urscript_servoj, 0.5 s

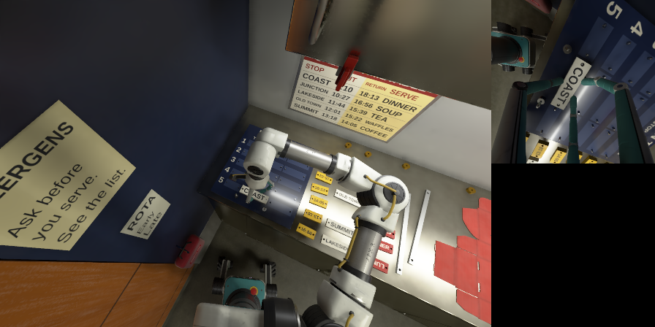R joints 112 28 -86 103 -79 96 -83, 486 -6 26, 1 1 -100, 94 -35 1, 40, tips 0 -29 200, 22 13 200, -22 13 199. Torso joints 201. Base. Camera 216 1 819, 45 5 -89, 10 -99 0
servoj([1.9596, 0.4940, -1.5082, 1.8035, -1.3843, 1.6704, -1.4568])
rq_move(196)
set_thumb([0.000, -0.029, 0.200])
set_index([0.022, 0.013, 0.200])
set_middle([-0.022, 0.013, 0.199])
set_torso([0.201])
set_base([0.000, 0.000, 0.0000])

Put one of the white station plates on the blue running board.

servoj([1.9969, 0.5117, -1.4840, 1.7937, -1.3491, 1.7053, -1.4282])
rq_move(180)
set_thumb([0.000, -0.035, 0.200])
set_index([0.028, 0.016, 0.200])
set_middle([-0.027, 0.016, 0.199])
set_base([0.000, 0.000, 0.0001])
